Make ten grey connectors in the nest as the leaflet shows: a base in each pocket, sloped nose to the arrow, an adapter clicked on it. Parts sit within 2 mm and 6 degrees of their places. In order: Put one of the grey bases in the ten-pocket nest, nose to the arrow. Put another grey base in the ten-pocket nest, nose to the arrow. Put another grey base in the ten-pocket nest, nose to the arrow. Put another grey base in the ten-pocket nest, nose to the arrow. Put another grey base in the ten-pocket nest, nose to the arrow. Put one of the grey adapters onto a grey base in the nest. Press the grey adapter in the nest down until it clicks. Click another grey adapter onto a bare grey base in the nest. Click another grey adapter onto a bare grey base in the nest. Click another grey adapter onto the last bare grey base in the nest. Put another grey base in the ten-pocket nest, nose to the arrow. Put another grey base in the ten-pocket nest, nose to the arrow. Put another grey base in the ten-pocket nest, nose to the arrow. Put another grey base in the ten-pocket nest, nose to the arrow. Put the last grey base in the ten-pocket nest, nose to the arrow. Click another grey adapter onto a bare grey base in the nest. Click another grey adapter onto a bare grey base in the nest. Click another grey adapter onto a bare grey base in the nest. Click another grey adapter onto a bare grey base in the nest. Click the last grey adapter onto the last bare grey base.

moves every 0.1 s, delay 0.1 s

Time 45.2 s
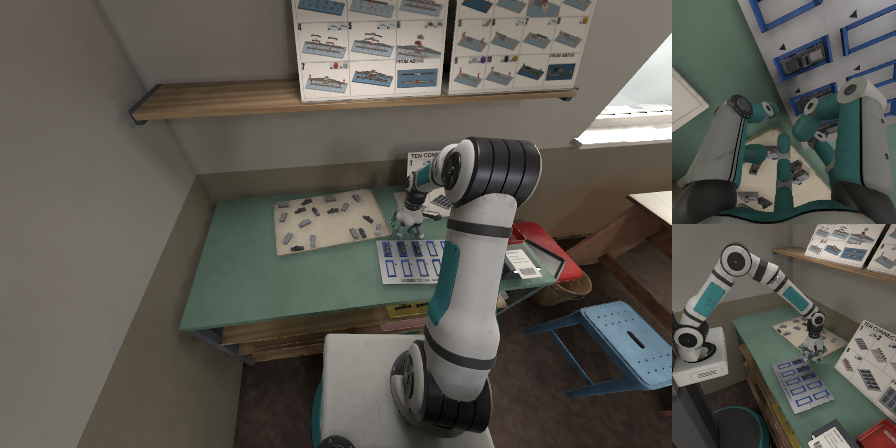C550 R563680394502600498405501469034t500475646i525492608m514520647r485520647l475491608e552551317

R459499536501474502500
R462499534501477502500
R465500531501481502500
R469501528501486501500
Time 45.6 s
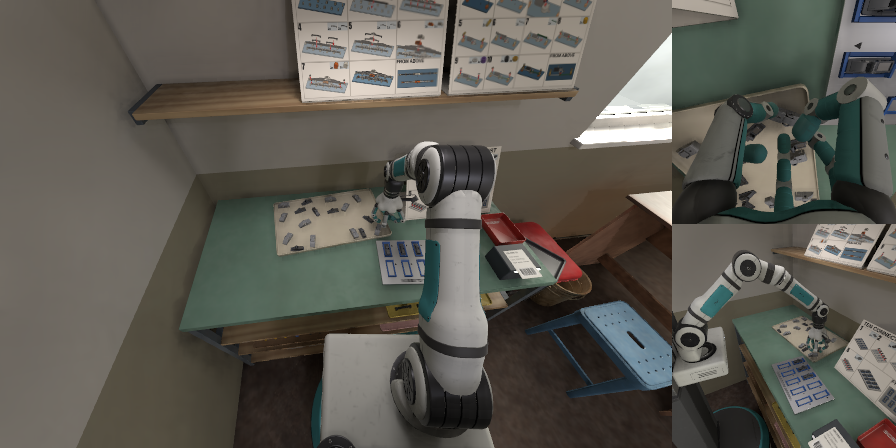C550 R546680409501600499422500437034t500475646i525492608m514520647r485520647l475491608e545558325

R473502524502490501500
R479503519
R484503514
R490503509
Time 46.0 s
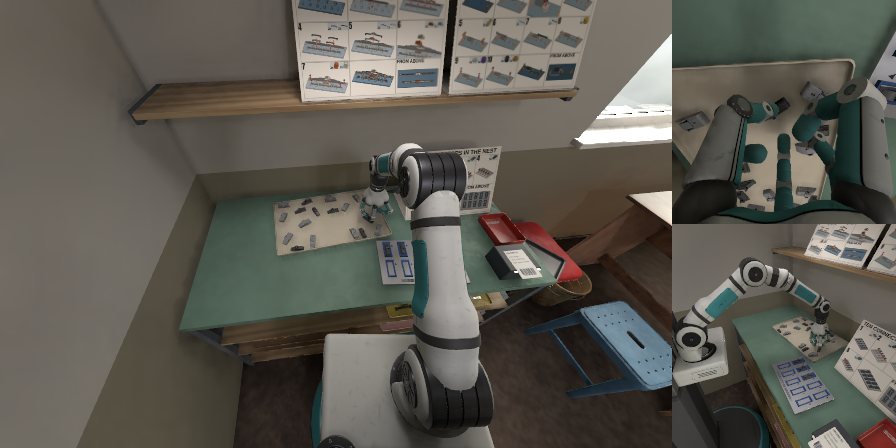C550 R536681418500600500431500428034t500475646i525492608m514520647r485520647l475491608e540565331

R493502506
R497501503
R500500500500500500500
hold
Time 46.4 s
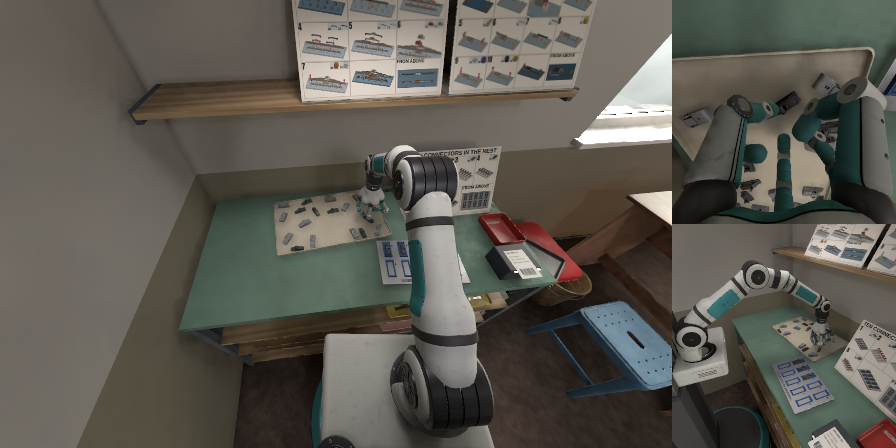C550 R532682422500600500430500428034t500475646i525492608m514520647r485520647l475491608e538569333

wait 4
R502498499
hold
hold
hold
R501508500
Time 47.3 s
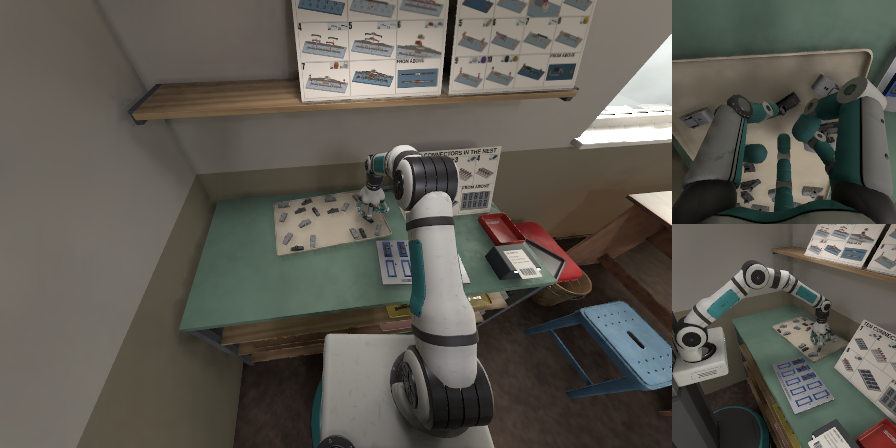C550 R533682422500600500430500428034t500475646i525492608m514520647r485520647l475491608e538568333

R501516500
R501518499
R501514499
R501510499
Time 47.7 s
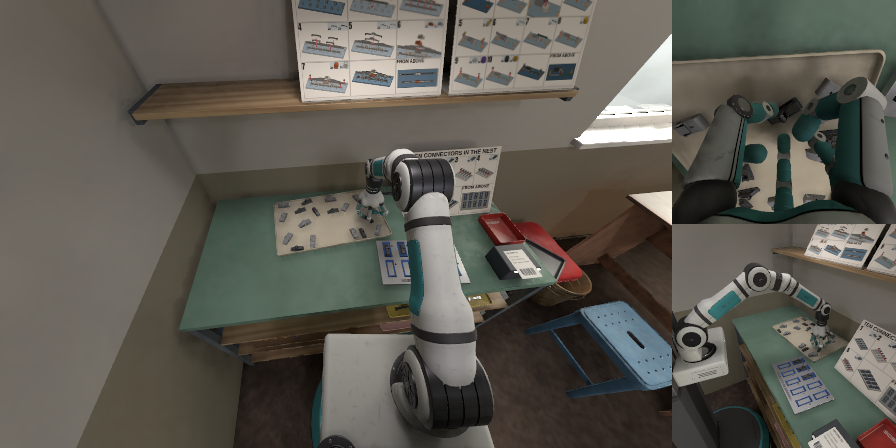C550 R533688422500600500430500428034t500475646i525492608m514520647r485520647l475491608e538571335

R501506499
R501502499
hold
hold
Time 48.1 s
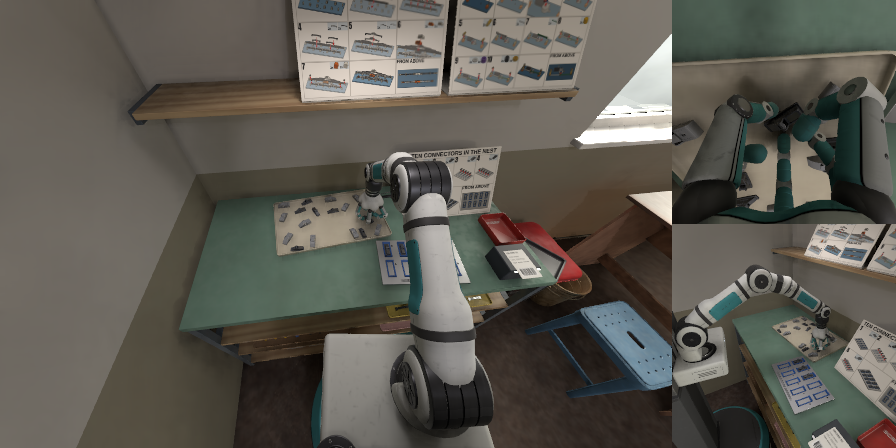C550 R533691422500600500430500428034t500475646i525492608m514520647r485520647l475491608e538573336

Rt500511500m495493500r505493500
hold
Rt500509500m495493500r505493500
Rm497495499r504495500
hold
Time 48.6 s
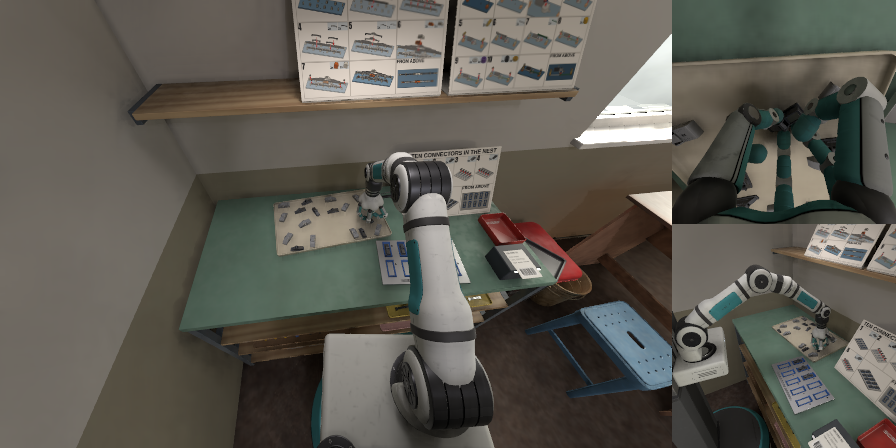C550 R533691422500600500430500428017t500485647i525492608m510514647r490514647l475491608e538573336

Rt500502500m497496499r504495499
Rt500503500m496495498r504494497
Rt500505499m496494498r504493496
Rt500506498m496494497r504493495
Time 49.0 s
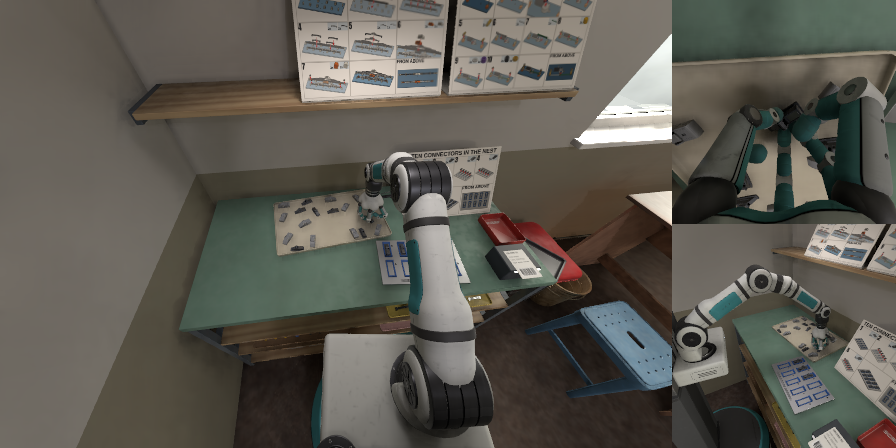C550 R533691422500600500430500428013t500484648i525492608m508512647r492512648l475491608e538573336

Rt500507496r503494495
Rt500508494r502495496
hold
hold
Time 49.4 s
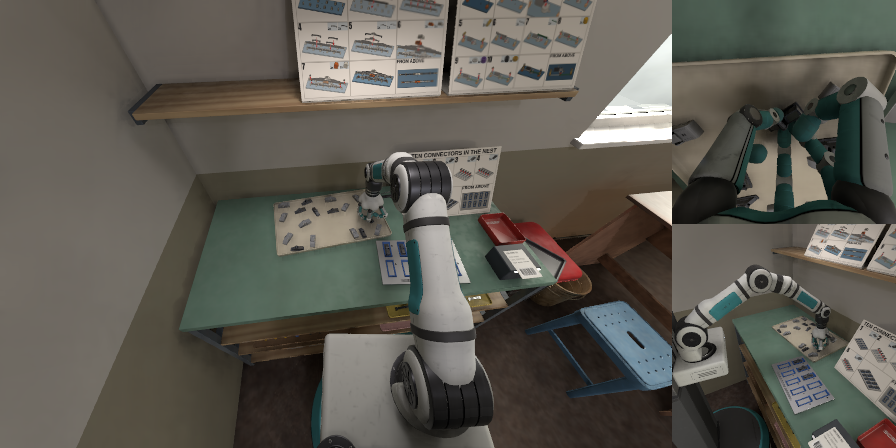C550 R533691422500600500430500428012t500485647i525492608m507511647r492511646l475491608e538573336

hold
R501490499
R502480498500501500500
R507475494500504500500
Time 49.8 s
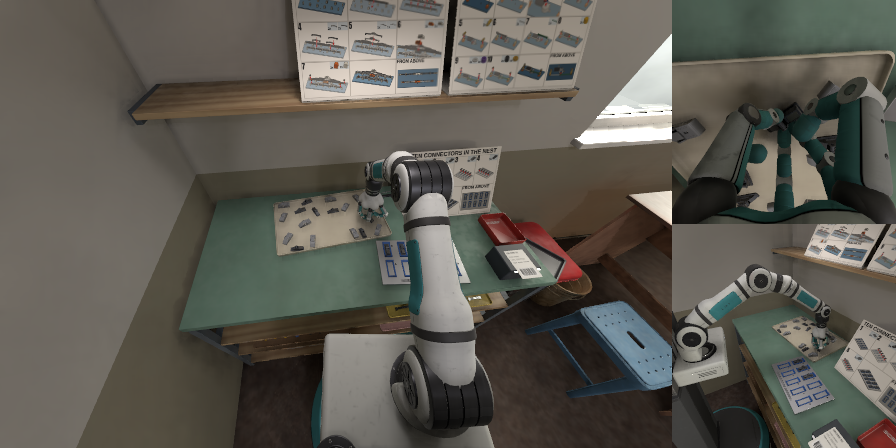C550 R533688422500600500430500428012t500485646i525492608m507511647r492511646l475491608e538572336

R515477489500506500500
R526483482500509500500
R535490476500513501500
R543495471500517501500
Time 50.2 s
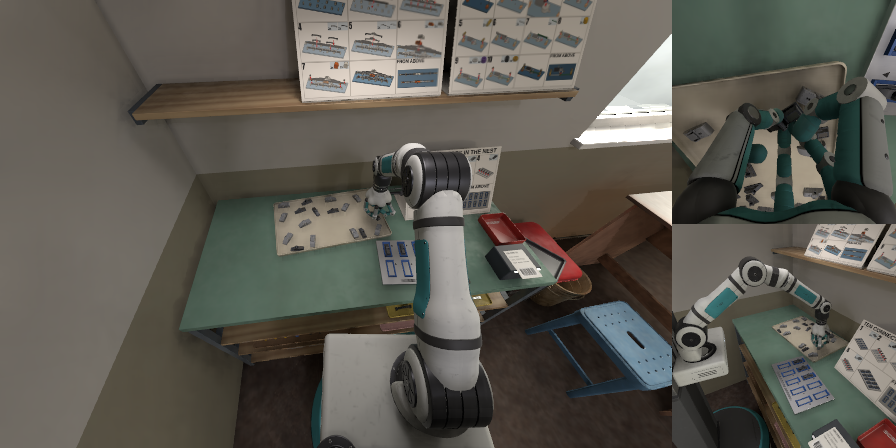C550 R539681418500600500424500434012t500485646i525492608m507511647r492511646l475491608e541564331

R546497468500519500500
R547498467499520499500
R548499467499521499500
R548500467500521500500
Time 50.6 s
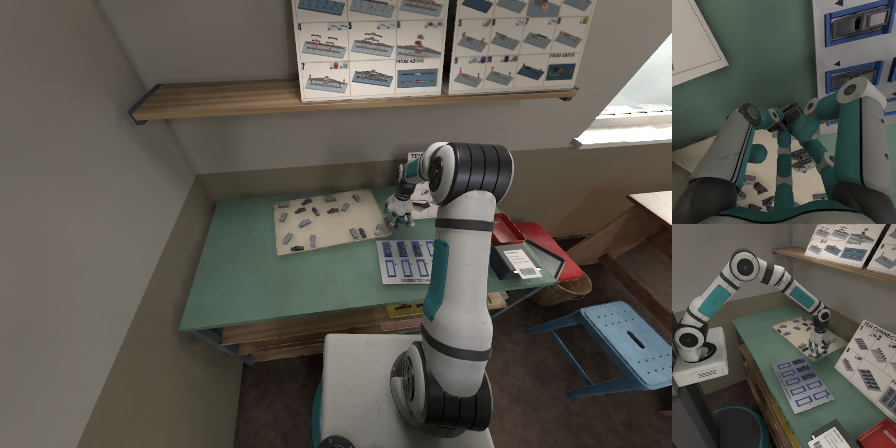C550 R560680403500600500408500461012t500485646i525492608m507511647r492511646l475491608e549556323

R547500467500520500500
R544500469500517500500
R541501472499514499500
R536502475499511499500
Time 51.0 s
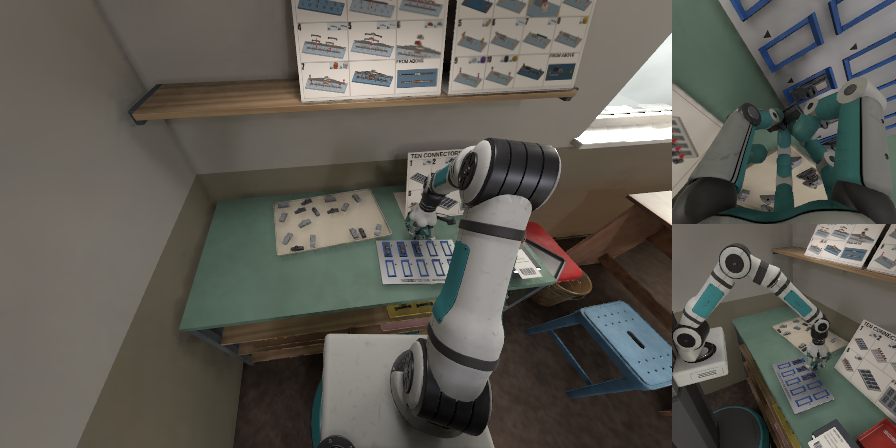C550 R580680390499600501401499488012t500485646i525492608m507511647r492511646l475491608e558551316

R530505478500508500500
R524507483500504500500
R519507487
R512507491
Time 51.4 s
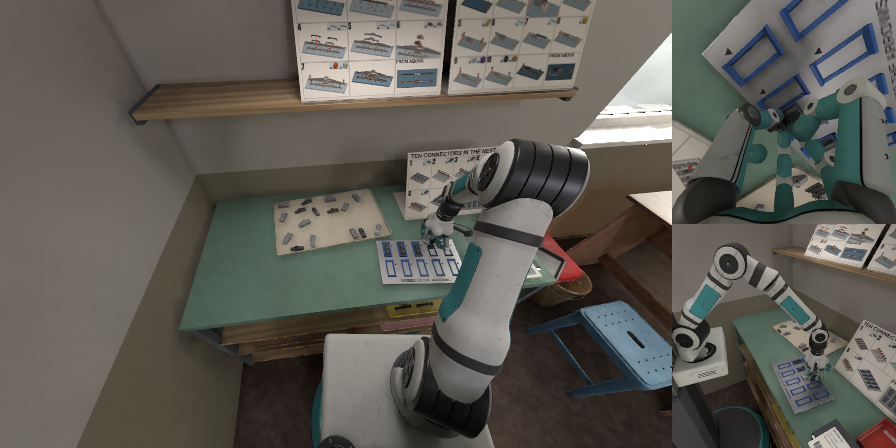C550 R592683382500600500400500498012t500485646i525492608m507511647r492511646l475491608e564550313

R507505494
R503502496
R501500498
hold
